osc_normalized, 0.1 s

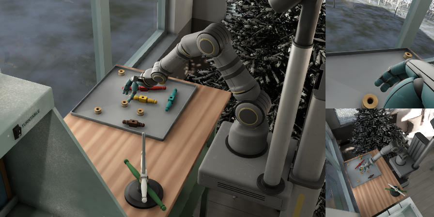R 576 -99 64, 37 33 -87, 67 -75 0, 44, tips 13 11 104, 18 67 105, 4 68 105. Base. Camera -125 1257 1149, 30 -74 -60, -92 -39 2

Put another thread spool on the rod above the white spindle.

[0.005, -0.003, -0.007, 0.000, 0.000, 0.000, -0.11, 0.000, 0.000, 0.000, 0.000, 0.000, 0.000, 0.000, 0.000, 0.000, 0.000, 0.000, 0.000]
